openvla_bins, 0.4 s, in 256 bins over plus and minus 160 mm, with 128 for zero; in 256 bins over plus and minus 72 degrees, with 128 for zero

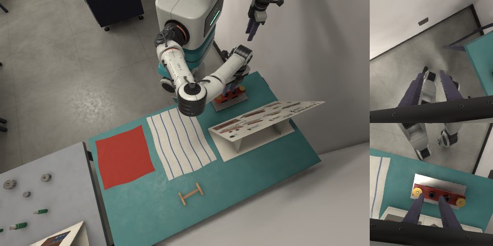R 221 -165 909, 2 35 94, 87 -46 16, 40. L 369 -507 1013, 2 35 94, 7 93 -35, 46. Base. Camera 1758, -2 -35 -94

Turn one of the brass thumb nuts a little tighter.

140 123 130 127 118 102 80 128 128 128 128 128 128 92 128 128 128
